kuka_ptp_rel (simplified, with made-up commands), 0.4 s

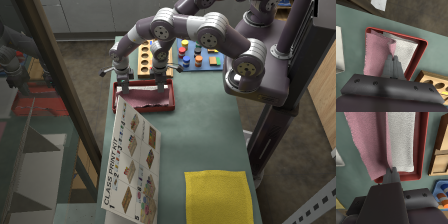R joints -42 59 15 74 7 31 13, 406 143 74, -2 6 -100, 41 -91 -7, 4. L joints 0 60 23 57 -5 42 -152, 557 201 73, -3 6 -100, 41 -91 -6, 4. Torso joints 793. Base. Camera 92 973 1120, 19 -55 -81, -95 -32 0

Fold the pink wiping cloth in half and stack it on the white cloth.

R: PTP_REL {A1 4.39, A2 1.22, A3 1.89, A4 -0.11, A5 5.75, A6 -2.89, A7 -9.78}
R: GRIP(0.0)
L: PTP_REL {A1 -3.61, A2 7.57, A3 -3.59, A4 -6.78, A5 -2.22, A6 4.27, A7 5.28}
L: GRIP(0.0)
